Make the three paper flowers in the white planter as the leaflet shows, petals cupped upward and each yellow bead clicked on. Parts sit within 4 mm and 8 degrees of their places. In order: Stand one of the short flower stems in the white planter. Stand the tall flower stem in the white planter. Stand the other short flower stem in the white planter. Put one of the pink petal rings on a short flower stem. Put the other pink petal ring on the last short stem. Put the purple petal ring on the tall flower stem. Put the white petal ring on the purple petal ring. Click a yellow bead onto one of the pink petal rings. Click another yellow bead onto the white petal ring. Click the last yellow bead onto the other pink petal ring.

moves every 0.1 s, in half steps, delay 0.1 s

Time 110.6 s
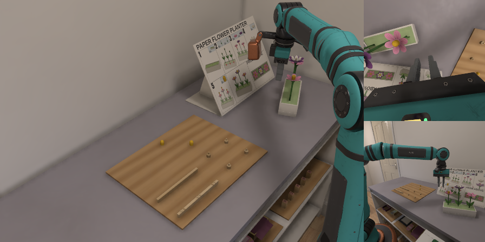C536 R583664539500600500467500406021

R366534426500500500503
R368534426
R368534426
R368534426
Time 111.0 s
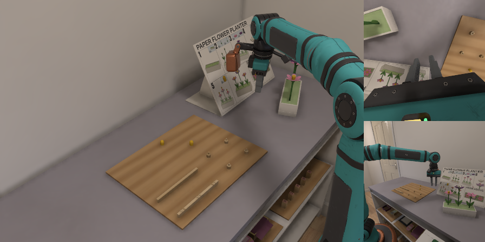C536 R563670528501600500467500406024

R368534428500500502504
R368534428
R368534428
R368534428
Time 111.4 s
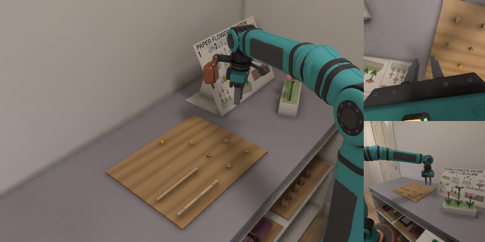C536 R544676517501600500467500406028

R368534426
R368534426
R370536428
R381540434
